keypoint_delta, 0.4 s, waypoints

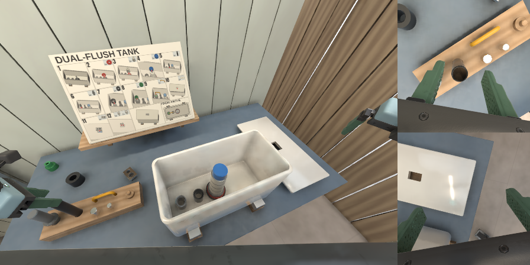R 467 287 234, 24 94 24, 72 0 -69, 110. L -434 423 135, 13 95 27, 91 -1 -41, 52. Base. Head -1 47. Camera 617, 0 73 68, 100 0 0

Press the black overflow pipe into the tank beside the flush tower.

R500500500 L498525499498501501498499500 B500500500 E500500
